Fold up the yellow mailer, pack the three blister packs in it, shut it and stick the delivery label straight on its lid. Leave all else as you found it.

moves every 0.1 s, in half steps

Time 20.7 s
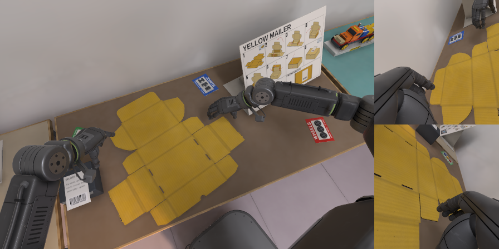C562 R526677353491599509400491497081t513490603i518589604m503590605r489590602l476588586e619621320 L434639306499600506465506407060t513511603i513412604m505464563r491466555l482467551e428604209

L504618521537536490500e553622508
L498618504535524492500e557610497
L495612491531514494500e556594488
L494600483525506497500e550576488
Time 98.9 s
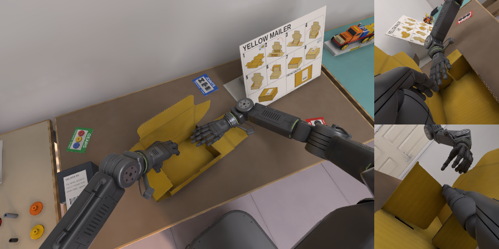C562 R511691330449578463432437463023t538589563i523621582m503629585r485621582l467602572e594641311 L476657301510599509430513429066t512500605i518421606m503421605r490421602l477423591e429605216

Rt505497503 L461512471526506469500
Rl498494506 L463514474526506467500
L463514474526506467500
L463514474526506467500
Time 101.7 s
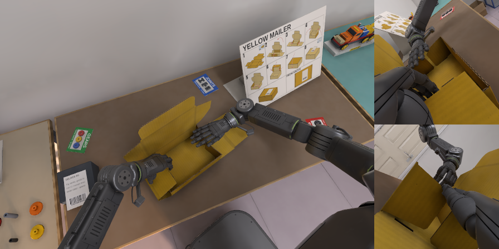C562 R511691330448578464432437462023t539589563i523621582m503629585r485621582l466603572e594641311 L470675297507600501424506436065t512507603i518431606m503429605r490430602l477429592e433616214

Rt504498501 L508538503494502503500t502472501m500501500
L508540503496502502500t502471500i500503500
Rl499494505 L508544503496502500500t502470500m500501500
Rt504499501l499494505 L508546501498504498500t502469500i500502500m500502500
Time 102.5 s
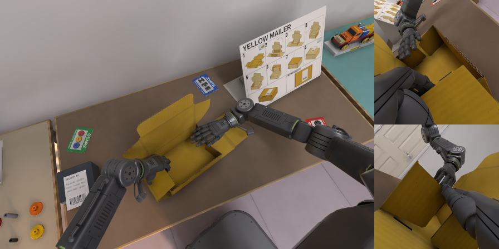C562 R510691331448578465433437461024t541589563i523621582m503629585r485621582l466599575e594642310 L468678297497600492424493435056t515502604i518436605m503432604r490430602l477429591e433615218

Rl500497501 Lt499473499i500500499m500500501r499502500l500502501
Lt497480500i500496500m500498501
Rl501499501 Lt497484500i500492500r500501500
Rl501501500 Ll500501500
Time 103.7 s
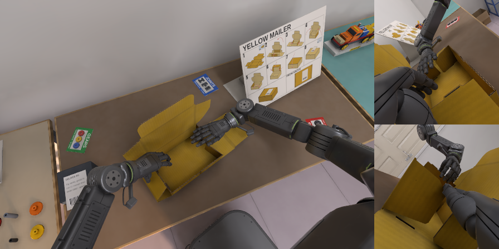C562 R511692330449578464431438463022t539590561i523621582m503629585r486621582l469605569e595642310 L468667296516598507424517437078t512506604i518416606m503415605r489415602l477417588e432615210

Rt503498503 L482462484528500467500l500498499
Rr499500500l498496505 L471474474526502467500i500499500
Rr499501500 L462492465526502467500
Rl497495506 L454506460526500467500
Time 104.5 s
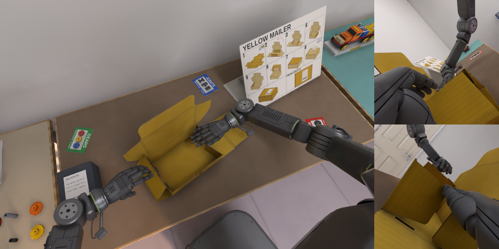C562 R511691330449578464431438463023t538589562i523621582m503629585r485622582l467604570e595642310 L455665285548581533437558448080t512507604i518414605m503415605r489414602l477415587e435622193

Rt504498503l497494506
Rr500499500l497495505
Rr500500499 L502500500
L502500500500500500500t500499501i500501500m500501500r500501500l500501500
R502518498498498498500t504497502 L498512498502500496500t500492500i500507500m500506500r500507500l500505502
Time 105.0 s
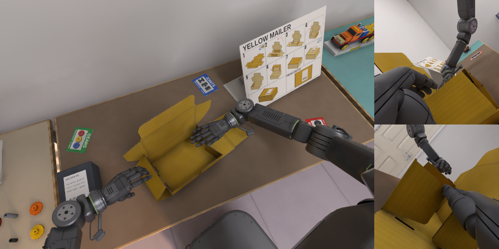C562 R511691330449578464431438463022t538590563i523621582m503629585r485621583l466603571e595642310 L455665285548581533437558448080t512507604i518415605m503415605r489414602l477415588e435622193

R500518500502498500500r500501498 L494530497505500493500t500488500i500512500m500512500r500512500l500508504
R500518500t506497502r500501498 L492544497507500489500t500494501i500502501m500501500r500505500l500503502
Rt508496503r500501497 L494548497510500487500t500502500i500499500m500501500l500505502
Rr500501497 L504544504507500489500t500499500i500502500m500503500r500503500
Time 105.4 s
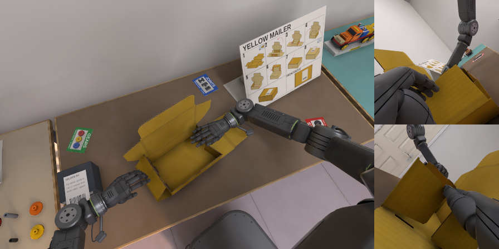C562 R510692331447578465433437461023t537590562i523621582m503629585r486622582l466603572e594642310 L454671284553577537441564451066t512499605i518420606m503420606r489422602l477421590e438626195

Rt508496503r500501497 L515538512507500493500t500499499i500504499m500504500
Rr499501496 L528524521505500495500i500501499m500505500
Rt508496503r499502495 L537510528t500498500i500502500
Rt507497503r499502495l498496505 L541502531500500500500t500491500i500504500m500503499e504506517
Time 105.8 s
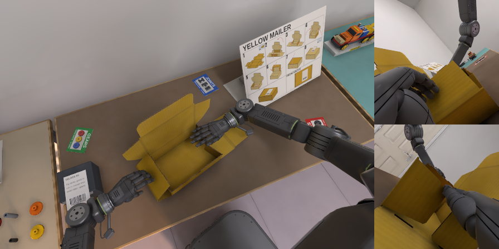C562 R510692331447578465433437461023t537590562i523621582m503629585r485622580l466603571e594642310 L457676287556573539444568454060t512498605i518424605m503426605r489426602l477424591e441631199

Rt508496503r500500499 L543498531t501478499i500511500m500506499r500501500l500501500
Rt507497503r500500501 L541494529493500509500t502473496i500513499m500507499
Rr500500502l499492508 L537490526484500518500t502474494i500514498m500508499
Rr500500502 L533488524477500527500t501487497i500508499m500504500
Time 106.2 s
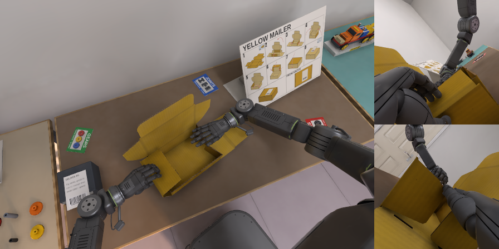C562 R510691331447578466433437461022t538590562i523621582m503629585r485624578l465605570e594642310 L464676292552577536440563451026t514474602i518437605m503433604r489427602l477425591e441630201

Rt507496503r500498503l499493508 L531488524474500531500t500506501i500497500m500498500
Rt507496503l499494506 L531490524474500533500t499522503i500489501m500494501
L533494524474500533500t499514503i500495501m500499501r500507500l500503501
Rt509495503l499494507 L529500524474500533500t499516502i500496501m500499501r500504500l500504500
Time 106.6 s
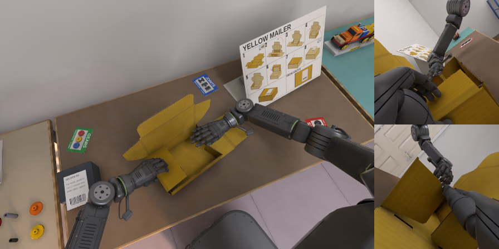C562 R510692331447578465433437461022t538590562i523621582m503629585r485622581l466603571e594642310 L469674296536591522430542442042t513485604i518432605m503430605r489428602l477426591e436624205

Rl499494506 L526506521474500531500t499509500m500502500r500504500e482460548
Rt510495503 L518512514476500529500t499508500i500498500m500499500r500499500
Rt510495503l499492508 L511516509479500526500i500502499m500501500r500501500l500502500
Rt509495503 L505518505483500522500t501491500i500504499m500502500r500506500l500506500
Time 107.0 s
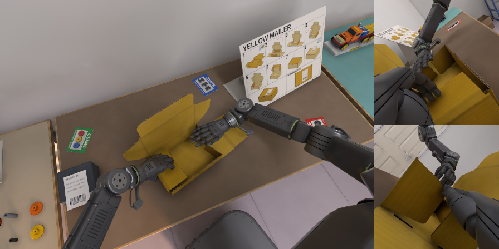C562 R510692331447578465433437461023t538589562i523621582m503629585r485622581l466603572e594642310 L472677298518598508424519438051t512495604i518432605m503431605r489431602l477430591e434618212

Rt510495503 L502518502486500518500t502475497i500511498m500506499
Rt508496503 L500516500488500515500t503463491i500516497m500509498
Rt509496503 L498516498488500513500t503467491i500514497m500509498
Rt508496503 L500516500491500511500t503467489i499514497m500510498r500503500l500503500
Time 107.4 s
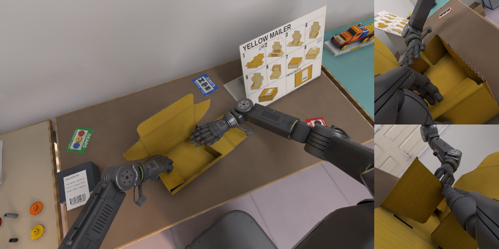C562 R510691330448578465433437461023t538589562i523621582m503629585r485622581l466603572e593642310 L471679297508600500423506437027t513481603i518445603m503440603r489437602l477435591e433616216

L504520502491500509500i499511498m500508499r500507500l500507500
Rt507497503 L505522505493500507500i500510498m500507500r500508500l500508500
Rt506497503 L506524503495500505500t502478492i500506498m500503500
L506522503t501485496i500501500m500499501
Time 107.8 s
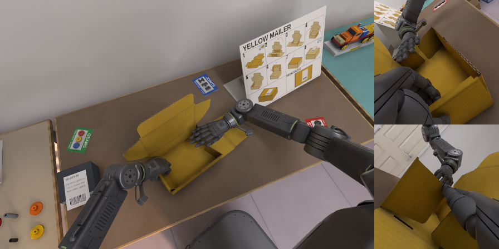C562 R510692330448578465433437461023t538589562i523621582m503629585r485622581l466603572e593641310 L470681297503600496423499436014t513476602i517451602m503448603r489445602l477443591e434615218

Rt506497502 Lt501491499i500497501m500496501
Rl500495506 L506516503498502500500t501496500i500496502m500495502
Lt501498500i500496501
Rt507496503 Lt500500501i500496501m500497501
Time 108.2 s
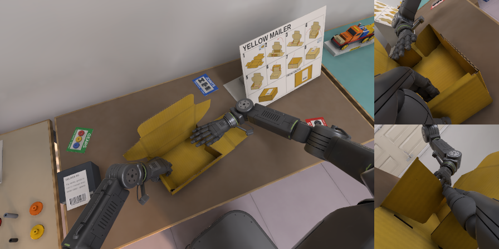C562 R510692331447578466433437461023t538589562i523621582m503629585r485622581l467605570e594642310 L470684297502600494423498437021t513479603i517447604m503443605r489445602l477443591e434616219

Rt506497503l499492508 Lt500501500
Lt500501500i500497501m500498500
Rt507497502l498492508
Rl497494506 Lt501500500i500498500
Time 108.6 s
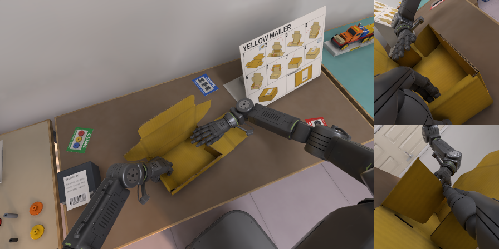C562 R510692331447578466433437461023t537590562i523621582m503629585r485622581l468603572e594642310 L470684297502600494422498437027t512482604i517443605m503441605r489445602l477443591e434616219

L500502500502500498500t500496500i500500499r500501500
Rl497494506 L496512498507500491500t501494500i500501500m500501500
Rt508496503 L493526495512502483500i500502500
L489536491517502478500t500493499i500503500m500503500l500502500
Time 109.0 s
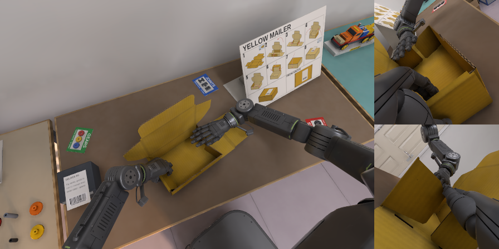C562 R510692331447578466433437461023t537590562i523621582m503629585r485622581l467603571e594642310 L470685297507600498422504437025t513480604i517443605m503441605r489445602l477443591e435618217

L487538490519502478500t500494499i500504500m500503500l500503500
L491540493514500485500t500494499m500503500
Rt508497502 L493540495t500495499i500505499r501504499l500500501
L495534495r501504499l500501500
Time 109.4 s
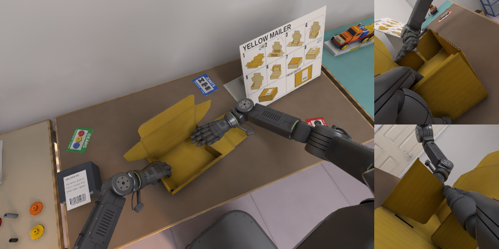C562 R511692331447578465433437461023t536589562i523621582m503629585r485622581l466603571e593641310 L470690296517598507422518439024t513478604i518442606m503441605r489442603l477443592e438624213

Lm500504499r501503499
L493520493i500506499r500503499l500502499
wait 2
L493512493t501486496i499511497m500507498r500503499l500501500
L493506495t503476491i499517495m500510497r500504499
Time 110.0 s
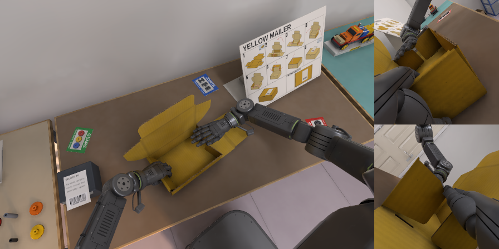C562 R511692331447578465433437461023t536590562i523621582m503629585r485622581l466603571e593642310 L470691296516598508422518440025t513478604i518441606m503440605r489440602l477442591e438624213

L493506495t504469487i499520493m501512496r500505499l500502500
Rl498493507
L495506495r501505499
Lr501505499l500502500
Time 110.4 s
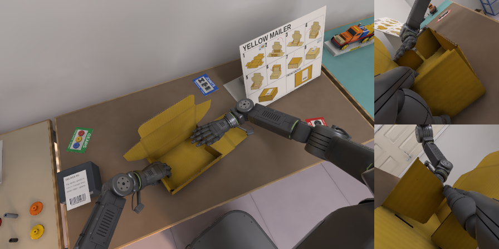C562 R511692331447578465433437461023t537590562i523621582m503629585r485622581l466603572e594642310 L469691296516598507422517440020t513475604i517443605m504442605r489442602l477442592e438624213

Lt503472487
Li500518494m500510497l500502500
hold
hold
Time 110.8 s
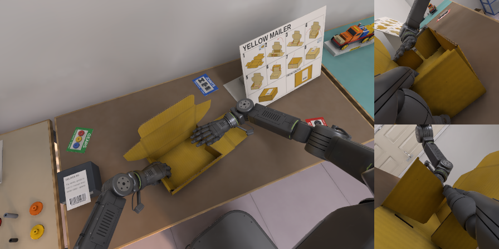C562 R510692331447578465433437461023t537590562i523621582m503629585r485622581l466603572e594642310 L469691296515599507422517440019t513475604i518444605m504443605r490443602l477443592e438624213

Rt508496503l499494506
Ll501502500
L496504496t501485495i499509498m500505499r500502499l500501500
L496498496t499500500i499500500m500501500r500499500l499500500e496494500
L496496496t500501500i500499500m500499500l500499500e494492499
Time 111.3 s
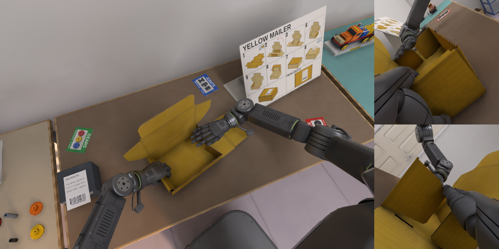C562 R510692331447578465433437461023t537590562i523621582m503629585r485622581l467603572e594642310 L469690296515599507422516439020t513476604i518443605m503443606r490442602l477443592e437624213

L496496498498498496500t500501500i501499500m500498500r500498500l500498500
Lt500502500i501498500r500498500l500497500
Lm500498500r500498500
Rt507496503 L498500498t500497501i499501500m500502500r500505500l500501500
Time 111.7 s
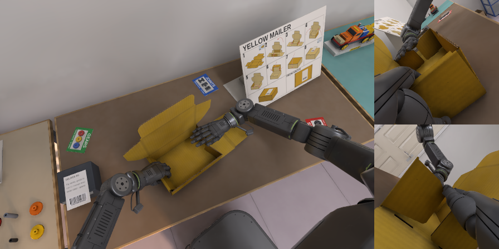C562 R510692331447578465433437461023t538590562i523621582m503629585r485622581l467603572e594642310 L469690296517598507423517439025t512478604i519440606m503440606r490439602l477440592e437623213

L498498500i499501500m500502500r500505500l500501500
Lm500502499r500501500
Rt506497503l498495505 L498500500t500495500r500499499
Rt505498503 L498504500t501493498i500505499m500504499r500503499
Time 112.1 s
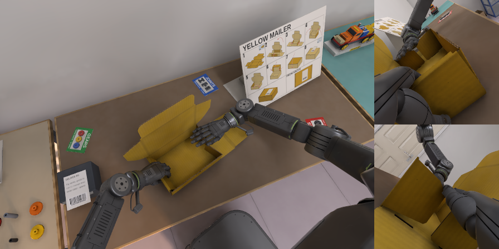C562 R510692331447578465433437461023t537589562i523621582m503629585r485622581l467603572e594642310 L469690296517598507423517439022t513474605i518440606m503440606r490440602l476440592e437623213

Rt504498503 L500506500t502481493i499512497m500508498r500504499l500502500
Rt505497503 L500506500t503471486i499518494m500511496r500505499
Rt505497503 Lt504469484i499519494m500511496r500506499l501503500
Rt506497503 L500506500m501511496
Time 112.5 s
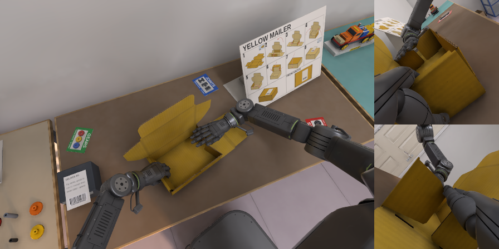C562 R510692331447578465433437461023t537590562i523621582m503629585r485622581l467603571e594642310 L469690296517598507423518439017t513472604i517443605m503442605r489442602l477442592e437623213

Rl498495506 L500506500l501503500
Rt505497503 Lr501505499
Lm500509497l500503500
Rt506497502l498494506
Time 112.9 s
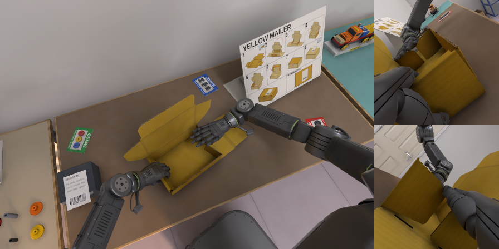C562 R510691331447578466433437461023t537589563i523621582m503629585r485622581l466605569e594642310 L469690296517598507423517439016t513472604i517444605m504443605r490443602l477443592e437623213

Rl498493507
hold
Rl498492508
Rl498493507
Rl498492507 L500502500t501484494i500508498m500504499r500502499l500502500
Rl498493506 L500498500t500501500i500500501m500500501r500499500l500499500
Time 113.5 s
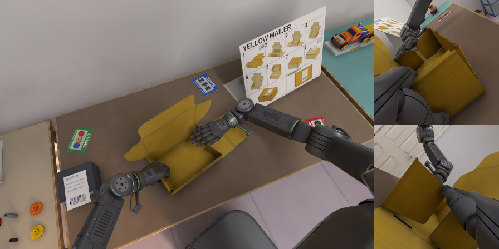C562 R510691331447578466433437460023t538589563i523621582m503629585r485622581l466604571e594642310 L469690296516598507422517439015t513472604i517444605m503444605r490443602l476443592e437623213

Rl498492507 L500494500i500499500m500499500
Rt505498501l498493506 Lt500501500i500498500m500498500r500498500l500498500
Rt504498501l498492507 Ll500498500
Rt504499501l498493506
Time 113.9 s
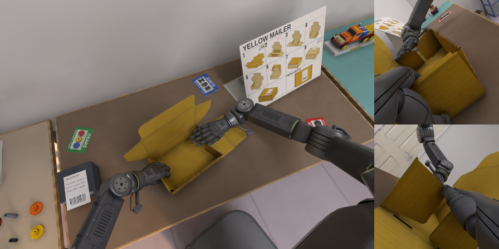C562 R510691331447578466434437460023t538589562i523621582m503629585r485622581l466604571e594642310 L469689295517598507423517439020t512474604i517442605m503441605r490441602l476441592e437623213

Rl498493507 Lt500501500m500505500r500505500l501501500
Rl498494506 L502496502r500505500
Rt503499501l498493506 Lm500506500l500501500
Rl498493506 Lt501489497i500506498m500503498r500502499l500501500
Rt504498501l498493506 L498502500t503477492i500513497m500505497r500504499l500501499
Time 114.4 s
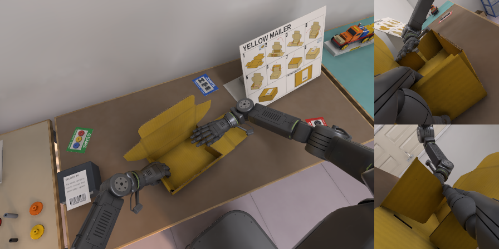C562 R510691331447578466434437460023t538590562i523621582m503629585r485622581l466604571e594642310 L469689296517598507423517439019t512475604i517443605m503444606r490444602l477442592e437622213

Rl498493505 Lt504468485i500517494m500508495r500505498l500503499
Rl498493506 L500502502t504471486
Rt504498502l499493505 L502504502t504471486i499516494m501510496r501506498
Li499514495
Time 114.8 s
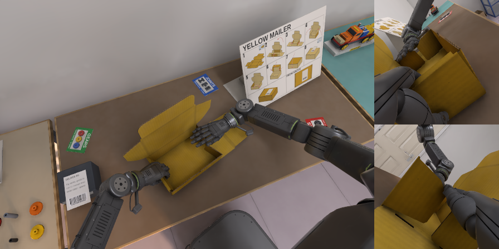C562 R510692331447578466433437461022t537590561i523621582m503629585r485622581l466602572e594642310 L468689295517598506423517439011t513470603i518447604m503446604r490445601l477444591e437623213

Rl499495504
Rt506497503 Lm500506498l500501500
Rt506497504l499498502
Rt505497504
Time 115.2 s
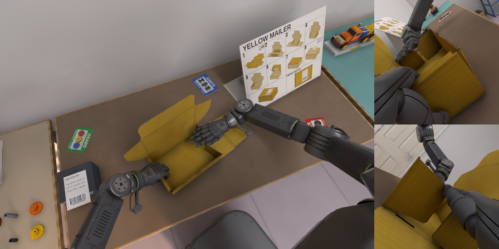C562 R510692330448578465433437461022t537590561i523621582m503629585r485622581l467601572e593642310 L468689295517598507423517439010t513470603i518448604m504447604r490446601l477444591e437622213

Rl499496504
Rt507495504l499498502
Rt505496504r500500501l498496505
Rt507496504l499499503
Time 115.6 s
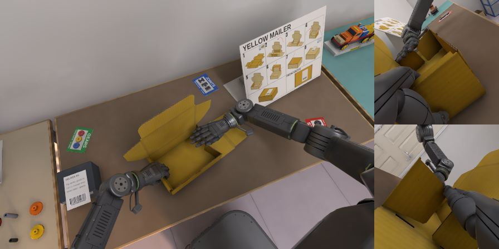C562 R510692330448578465433437461022t536590562i523621582m503629585r485623581l467603571e593642310 L468689295517598507423517439010t513470603i518448604m503447604r490446601l477445591e437622213

Rt509495504l498495506 Lt503472486i499512496l501501500
Rt510495503r501500500l499496505 L504504502
Rr501499501l498494506 L504506502
Rt511495503l498494506 L504508502
Rt510495503r500499501
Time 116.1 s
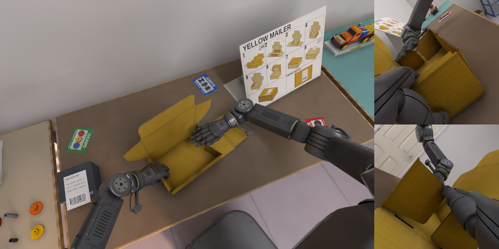C562 R510692331448578465433437461023t537589563i523621582m503629585r486622582l467602572e593642310 L468689295517598507423517439010t513470603i517448604m503447604r490446601l478445591e437623213

Rt509496503r499500500
Rr499500499
hold
Rr499500499 L502508502
Rt507497502r499501498l499496504
R504518498498500496500t508497502r499501498
Rr499501497
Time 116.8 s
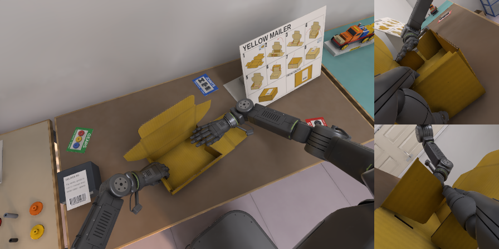C562 R510692331447578465433437461023t537589562i523621582m503629585r485621583l467602573e594642310 L468689295517598507423517439010t513470603i517448604m503447604r490446601l478445591e437623213

Rt507497502r500501497
Rt506497502r500501496
Rt507497502r500502495l499497504 L504512502t502479490i500509497m500503499r500502500
Rr499502495 L504520502t501484493i500506498m500501500r499501500
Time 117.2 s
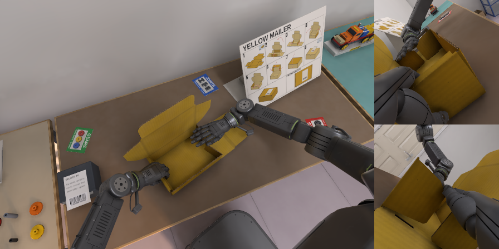C562 R510692331447578466432437461023t537590562i523621582m503629585r485622581l467603571e594642310 L468689295517598507423517439010t513470603i517448604m503447604r490446601l478445591e437623213

Rt506497503r500501499 L504530502t500487495i500504499m500500501
Rt507497503r500499502l499495505 L502540502t501489497i500503500m500501500l499499500
Rt506497503r501497505 L502542500t501491498i500502500r500501500
Rt505497503r500498503l500495505 L502542500t501492498i500502500m500501499
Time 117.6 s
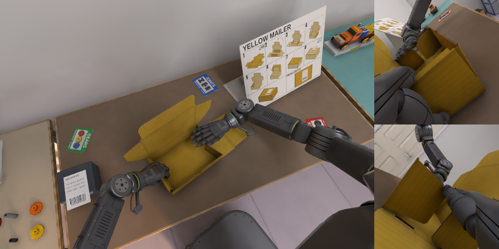C562 R511692330448578465432437461022t537590562i523621582m503629585r485622581l466603571e593641310 L468690296516598509422518439012t513472604i518447605m503446605r489446602l477444591e437624213

Rt506497503l500495505 Lt500492498i500501500
Rt507496503r500501500l500495506 Lt500493498m500499500
R497504506500500500500t507497503l500494506 L497504506498500500500
Rt508496503l500495506
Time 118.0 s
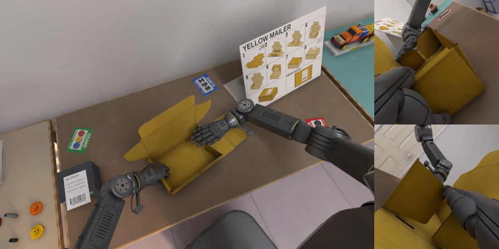C562 R511691330447578465433437461023t537590562i523621582m503629585r485622581l466603572e593642310 L468690296515598510422517439014t514473604i518447605m503446605r489446602l476444591e437624213

R498506504l500495505
R500508500498500498500t505497502
L500506502i500501499
Rt503499502l499498502 Lt498493498
